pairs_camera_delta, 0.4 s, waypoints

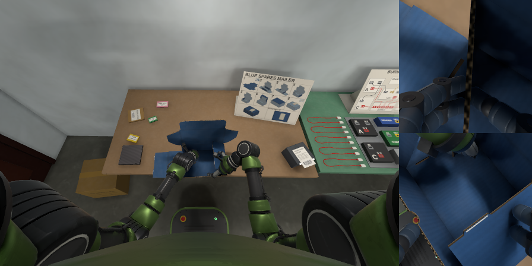R 78 166 852, -41 17 90, 48 -79 37, 93, tips 0 -56 146, 12 56 147, -12 53 147. L -77 150 986, -27 20 94, 85 -40 33, 0, tips 0 10 145, 12 -5 147, -12 -4 143. Base. Head 0 60. Camera 1771, 0 -50 -87

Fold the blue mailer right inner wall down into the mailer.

R: position x=+4 y=+24 z=+22 rotation rx=+15.2 ry=+1.6 rz=-15.2 grip=+4 thumb thumb_x=+0 thumb_y=-1 thumb_z=+0 index index_x=+0 index_y=+0 index_z=+0 middle middle_x=+0 middle_y=+4 middle_z=+0 | L: position x=-4 y=+7 z=+9 rotation rx=-0.4 ry=-0.4 rz=+0.0 grip=+1 thumb thumb_x=+0 thumb_y=-11 thumb_z=-4 index index_x=+0 index_y=+9 index_z=-4 middle middle_x=+0 middle_y=+5 middle_z=+0 | base forward=+0 left=+0 turn_left=+0.0
